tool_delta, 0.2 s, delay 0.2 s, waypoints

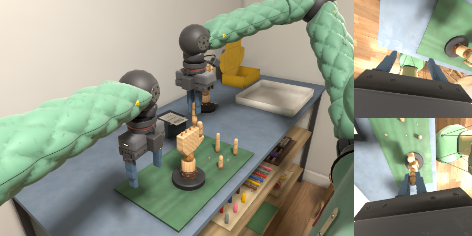R 46 339 752, 0 100 1, 78 0 -63, 15. L -86 397 519, 0 100 0, 54 0 84, 81. Camera 603, -1 44 90, 100 3 0

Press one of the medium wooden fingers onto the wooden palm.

R500500502500499501485 L500501500500500500500
